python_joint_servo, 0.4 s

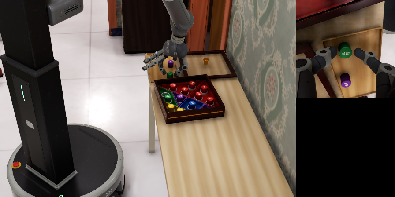R joints 70 77 32 91 -68 45 -139, 426 -347 723, -7 13 -99, -49 86 15, 35, tips 0 -30 176, 30 124 158, 0 28 178, -30 125 157. Torso joints 871. Base. Camera -956 -1279 1814, 63 49 -60, 61 -79 0
arm.servo_j([1.225, 1.341, 0.567, 1.592, -1.182, 0.788, -2.429])
arm.gripper.move(0.035)
arm.move_thumb(0.000, -0.030, 0.176)
arm.move_index(0.030, 0.124, 0.158)
arm.move_middle(0.000, 0.028, 0.178)
arm.move_ring(-0.030, 0.125, 0.157)
torso.move(0.871)
base.move(0.000, 0.000, 0.000)

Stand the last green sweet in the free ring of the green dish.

arm.servo_j([1.225, 1.340, 0.567, 1.592, -1.182, 0.787, -2.428])
arm.gripper.move(0.024)
arm.move_thumb(0.000, -0.024, 0.176)
arm.move_index(0.030, 0.125, 0.157)
arm.move_middle(0.000, 0.023, 0.178)
base.move(0.000, 0.000, -0.001)
